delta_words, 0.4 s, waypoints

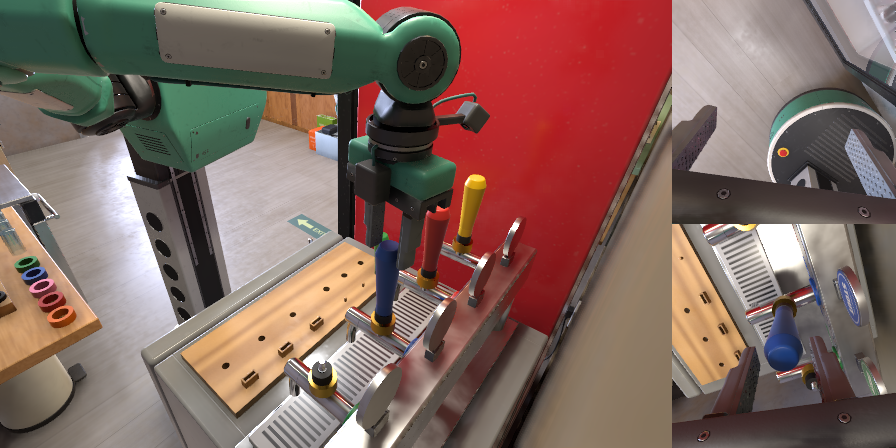R 61 263 353, -1 100 0, 60 1 -80, 43. L 54 599 1249, 0 100 -1, 2 -1 -100, 110. Base. Camera 1431, 0 55 84, 100 1 0

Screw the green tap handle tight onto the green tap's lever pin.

R right 4 up 23 away 29 ccw 27 L right 0 B500500500
